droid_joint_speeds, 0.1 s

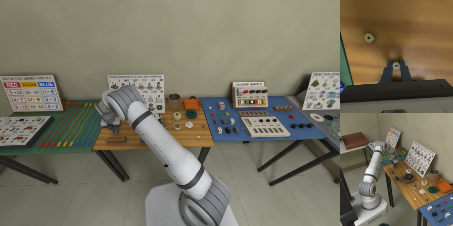R joints -37 55 76 0 49 40, 583 395 14, 0 0 -100, -5 -100 0, 16. Torso joints 477. Base. Camera 3 133 710, 69 -15 -71, -21 -98 0

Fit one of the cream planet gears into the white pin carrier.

[0.02, -0.16, 0.09, 0.00, 0.07, -0.02, 1.00, 0.001, 0.000, 0.000, 0.00]
